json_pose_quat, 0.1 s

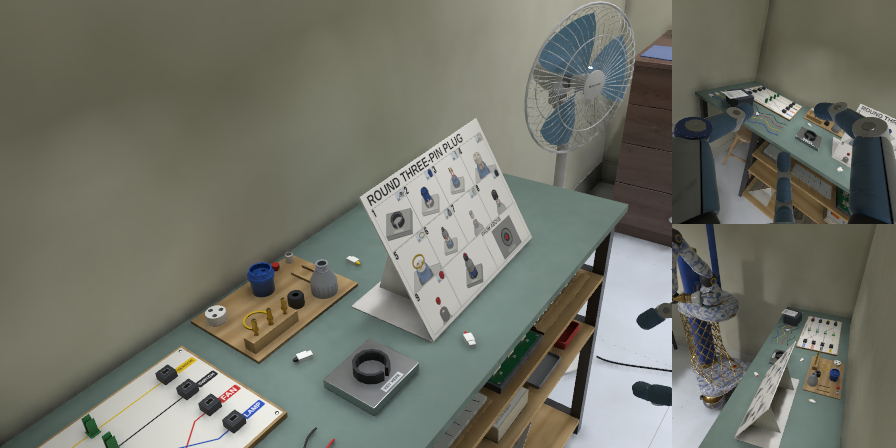R 281 -103 308, 69 72 -7, 70 -69 -21, 78, tips 0 -47 146, 41 23 146, -41 23 146. Base. Camera -2 383 795, 77 -38 -51, -48 -87 -8
{"arm": {"position": [0.281, -0.103, 0.308], "rotation": [0.333, -0.699, -0.214, -0.595], "gripper": 0.078, "thumb": [0.000, -0.047, 0.146], "index": [0.041, 0.023, 0.146], "middle": [-0.041, 0.023, 0.146]}, "base": [0.000, 0.000, 0.000]}

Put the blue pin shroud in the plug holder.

{"arm": {"position": [0.282, -0.101, 0.304], "rotation": [0.334, -0.700, -0.240, -0.583], "thumb": [0.000, -0.048, 0.146], "index": [0.041, 0.023, 0.147], "middle": [-0.041, 0.023, 0.147]}}
